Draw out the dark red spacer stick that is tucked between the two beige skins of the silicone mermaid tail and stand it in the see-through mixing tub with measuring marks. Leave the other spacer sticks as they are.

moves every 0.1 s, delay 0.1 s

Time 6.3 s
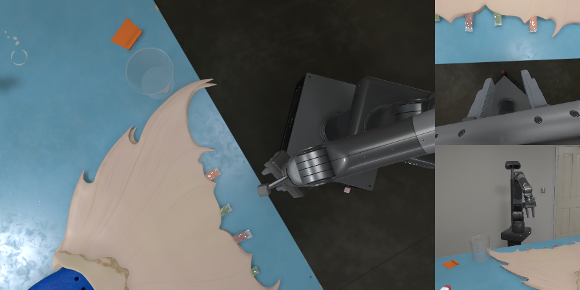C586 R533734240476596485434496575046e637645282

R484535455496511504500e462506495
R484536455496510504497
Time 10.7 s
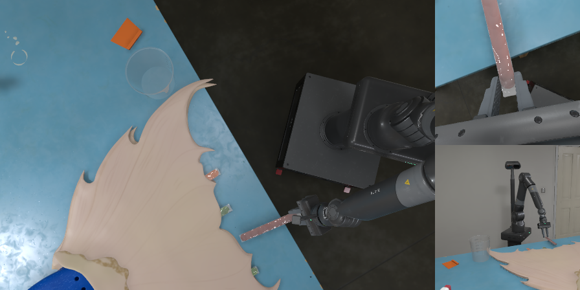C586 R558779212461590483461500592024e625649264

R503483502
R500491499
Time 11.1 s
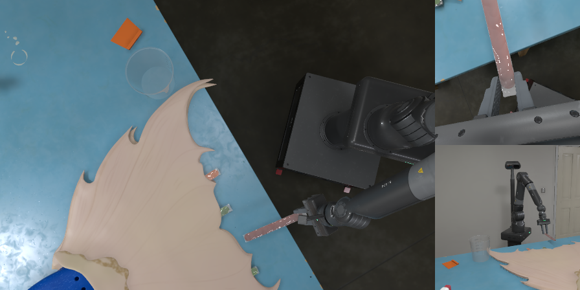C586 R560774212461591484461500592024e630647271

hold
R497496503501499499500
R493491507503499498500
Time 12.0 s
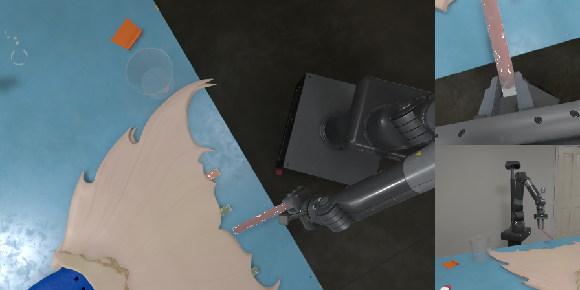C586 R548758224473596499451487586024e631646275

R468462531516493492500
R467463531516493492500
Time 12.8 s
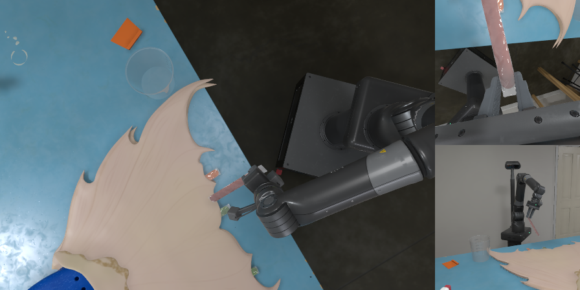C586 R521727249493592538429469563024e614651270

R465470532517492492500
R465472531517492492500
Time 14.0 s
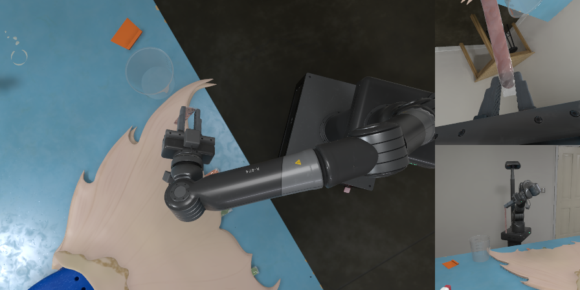C586 R478700287499548588404475513024e577673260

R463494528518491492500
R462497528517491492500e476525504
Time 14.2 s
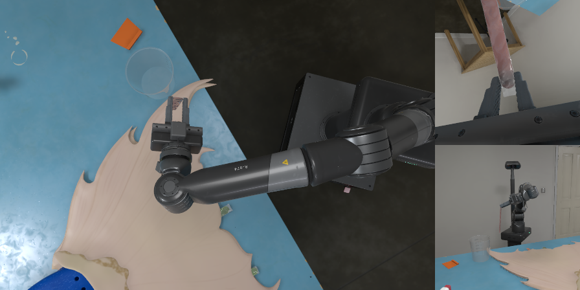C586 R471699293496538592402480504024e572678260

R461500528517491492500e476525506
R463502527517491492500
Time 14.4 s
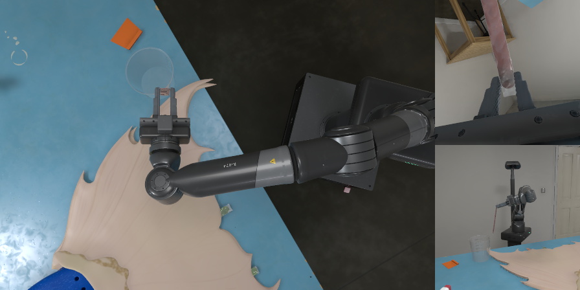C586 R463698299493527596401486497024e567683260

R466504524515492492500
R471504520513493493500
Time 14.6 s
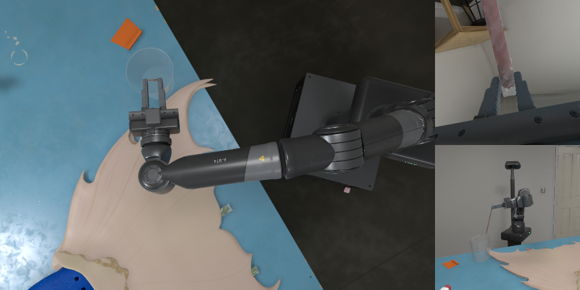C586 R456699304489517598401492490024e562689261

R479503514510495496500
R487503508506497497500
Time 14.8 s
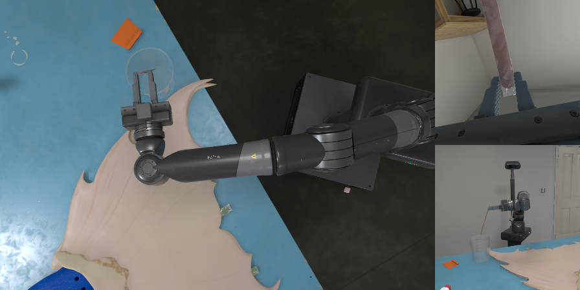C586 R450700308486509599401498486024e559693262

R494501504503498499500
hold
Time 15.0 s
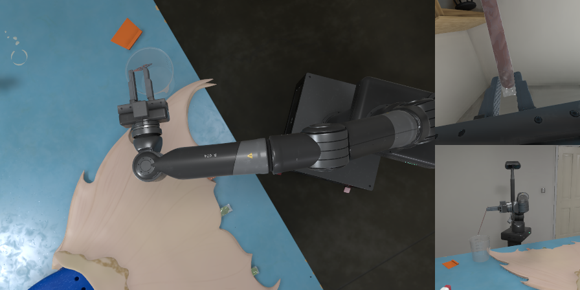C586 R448700310484506599401500484024e557695263

hold
hold
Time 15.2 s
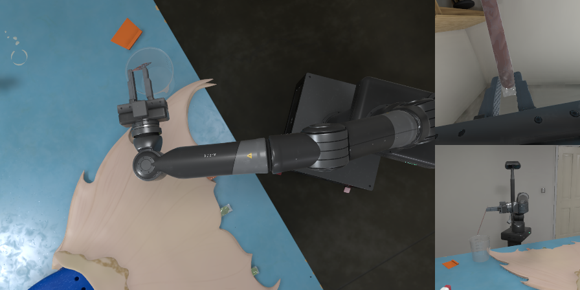C586 R448700310484505599401500484024e557695263

R499504500
R499510501
R500520502
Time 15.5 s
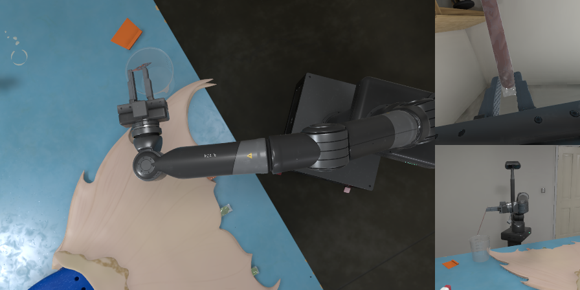C586 R448700310484505598401500484024e557695263

R500529502
R500538502
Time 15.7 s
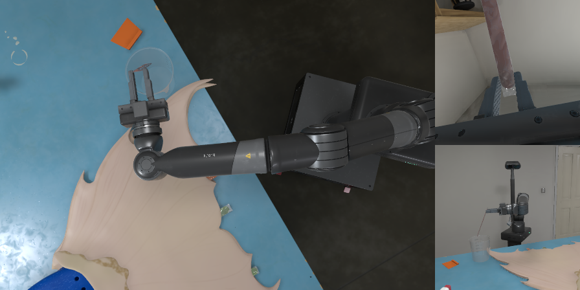C586 R448704310484505598401500483024e557696262

R499543503
R500545504
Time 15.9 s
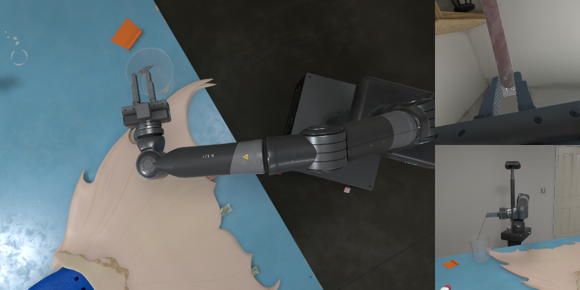C586 R448712310483505598401500483024e556697262

R499546504e492513501
R500541503
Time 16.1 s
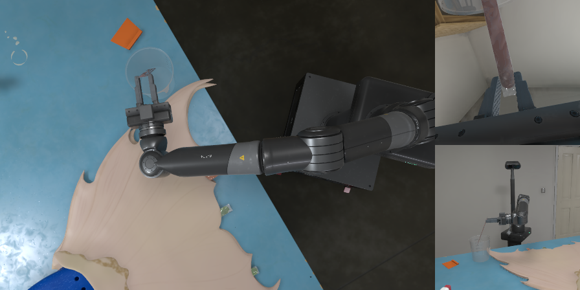C586 R447721311484505599401500484024e555699261

R500536503
R500527502
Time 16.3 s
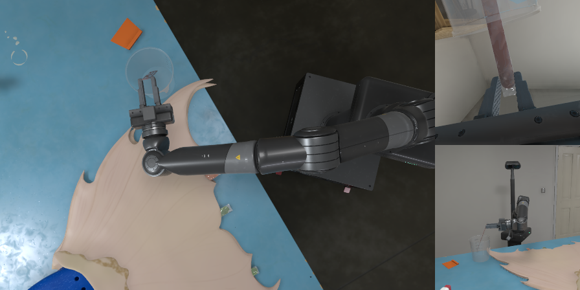C586 R447730312484505599401500484024e554702261

R500520502
R500514501
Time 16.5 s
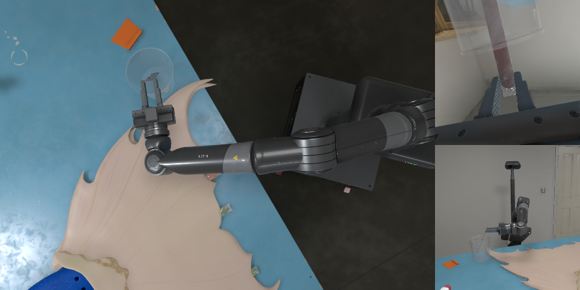C586 R447736312484505599401500484024e553704261

R500510500
R500505500
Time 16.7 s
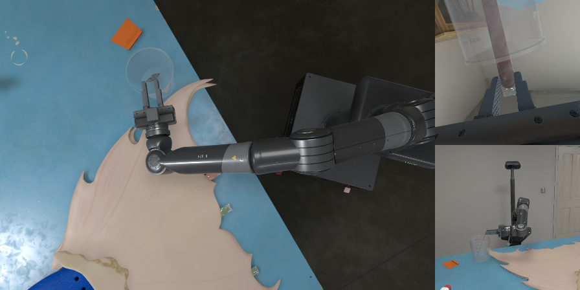C586 R447739313484505599401500484024e552705261

hold
hold
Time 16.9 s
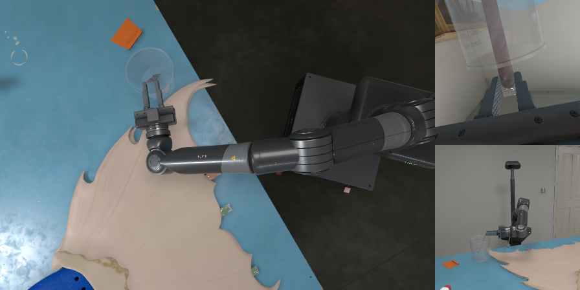C586 R447741313484505599401500484024e552706261

R500500500500500500512
hold
hold
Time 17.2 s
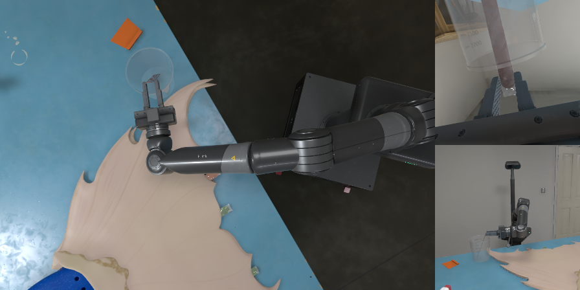C586 R447741313484505599401500484024e552706261

R500499500
hold
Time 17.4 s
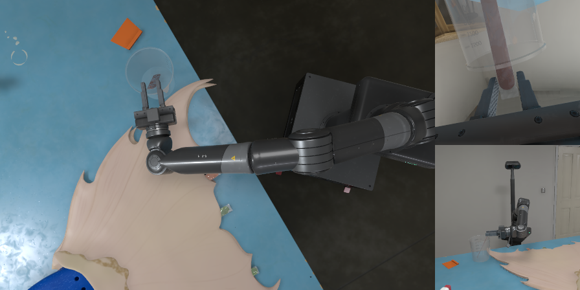C586 R447741313484505599401500484035e552706261

hold
R500499500500500500516
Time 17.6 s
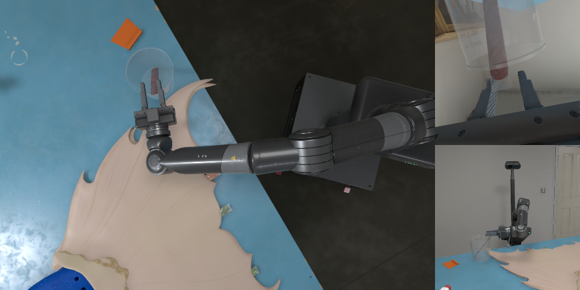C586 R447740313484505599401500484036e552706261

R500495499
R501490497500501500515
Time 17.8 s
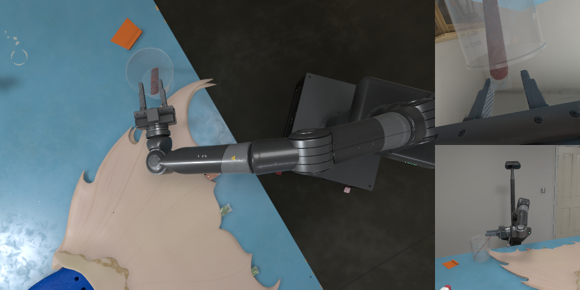C586 R447740313484505599401500484049e552706261

R502481491
R502473485500500500510
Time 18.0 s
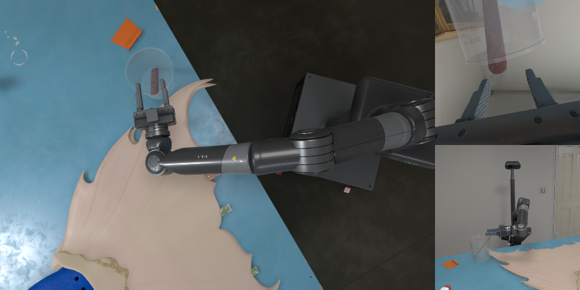C586 R447738312484505599401500484059e552706260

R504466476
R505467468500500500509
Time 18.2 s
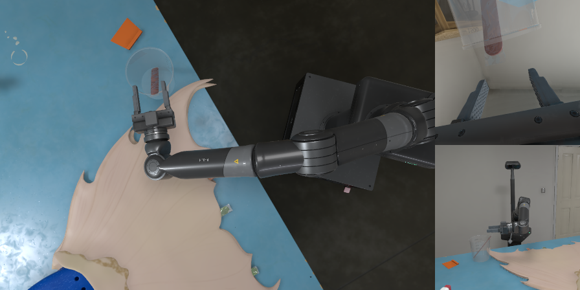C586 R448732308484505599401500484069e553704259

R506471465
R505478470
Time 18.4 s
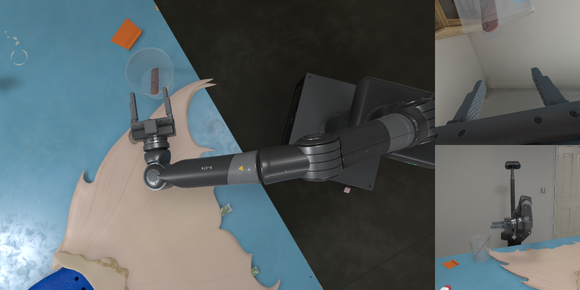C586 R449725301484505599401500484077e555701257

R504486479
R502491487
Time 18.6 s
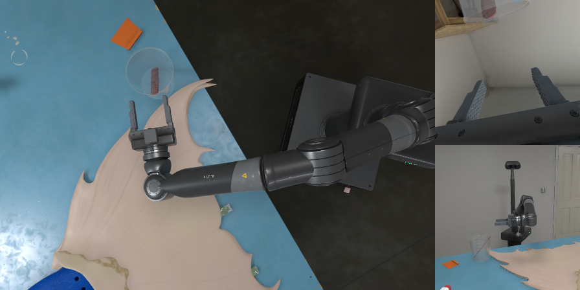C586 R450721295484505599401500484077e557700254

R501496494
R500498498500500500503
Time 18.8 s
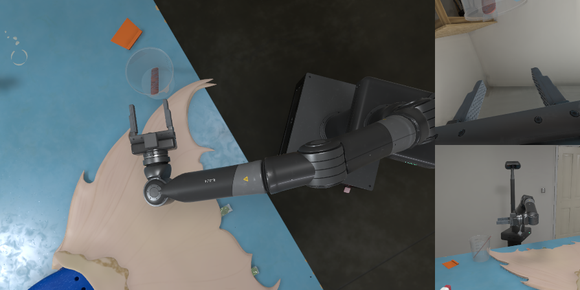C586 R450719293484505599401500484077e557700253

hold
hold
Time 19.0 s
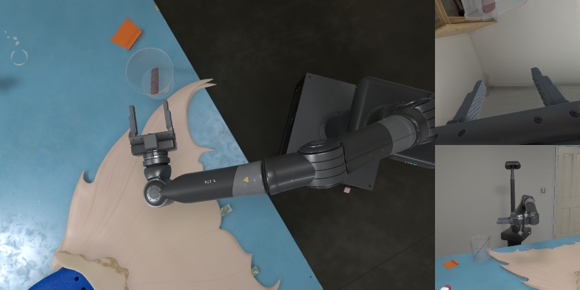C586 R450719293484505599401500484077e557700253

hold
hold
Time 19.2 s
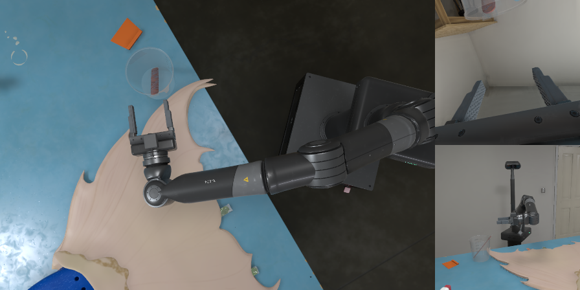C586 R450719293484505599401500484080e557700253

hold
hold
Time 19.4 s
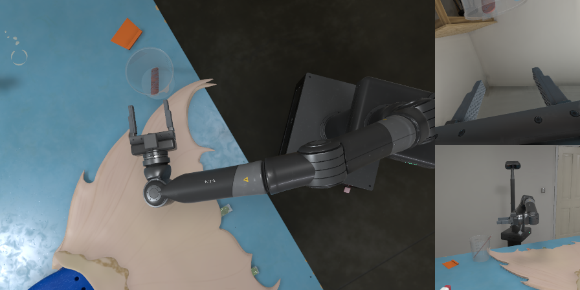C586 R450719293484505599401500484080e557700253

hold
hold
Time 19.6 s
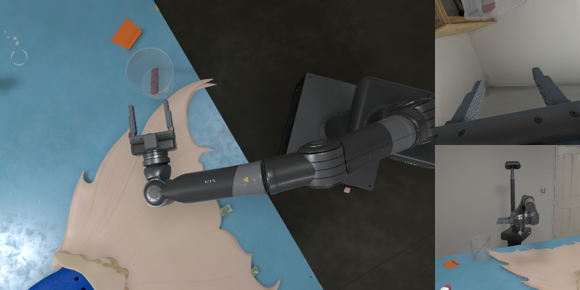C586 R450719293484505599401500484080e557700253

hold
hold
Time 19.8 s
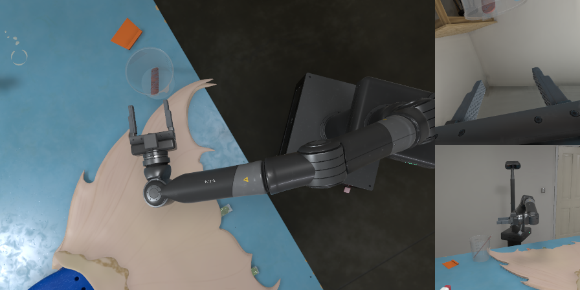C586 R450719293484505599401500484080e557700253

hold
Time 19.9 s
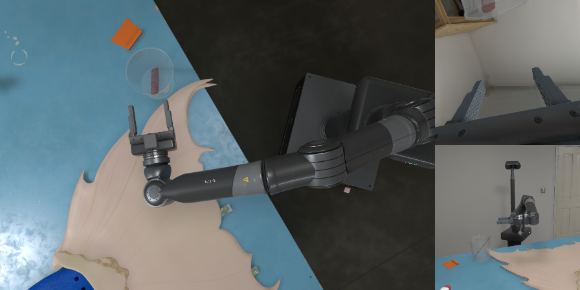C586 R450719293484505599401500484080e557700253

R500500500
done
